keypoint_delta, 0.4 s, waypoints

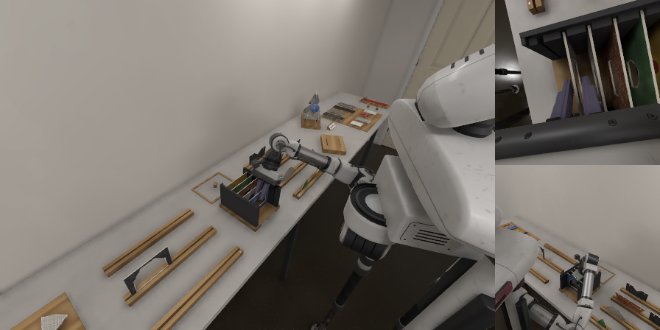R 68 653 675, -28 90 -34, -76 0 65, 15. Base. Camera 753, 2 60 80, 100 -3 0

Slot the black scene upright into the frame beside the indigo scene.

R496464497514500489488500511 B500500500
